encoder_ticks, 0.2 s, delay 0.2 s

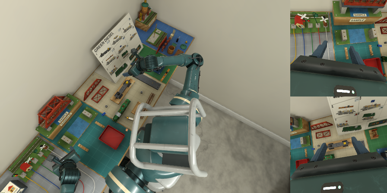R joints 82 70 -62 131 -108 83 50, 449 -251 250, 60 10 -79, 16 -99 0, 79. L joints 49 96 -57 144 -126 55 54, 388 309 149, 64 -8 -76, -14 -99 -1, 70. Torso joints 417. Base. Camera 93 166 1057, 19 -39 -90, -77 -63 11
2976,2844,1345,3539,821,2995,2615,79,2601,3137,1402,3682,612,2669,2659,70,417,0,0,2048

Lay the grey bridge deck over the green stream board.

2856,3092,1318,3585,823,2771,2490,79,2601,3136,1402,3682,612,2670,2659,70,417,0,0,2048
